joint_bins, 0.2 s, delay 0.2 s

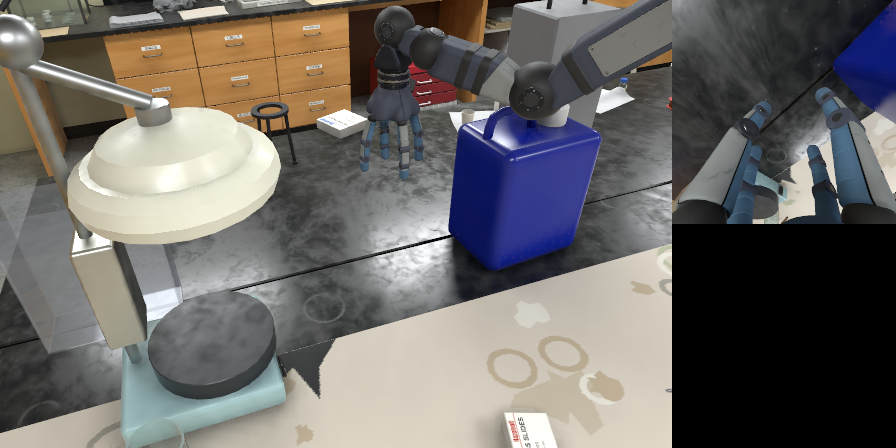R joints 49 41 73 0 -114 -139, 336 -380 1112, 0 0 -100, 0 100 0, 75, tips 0 -33 157, 59 2 156, 0 59 156, -59 2 156. Torso joints 669. Base. Camera 716 469 1591, -24 -79 -57, -95 32 -4

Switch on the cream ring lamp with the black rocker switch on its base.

128 128 128 128 128 128 0 128 128 128 131 129 128 128 131 128 125 128 128 128 128 128 128
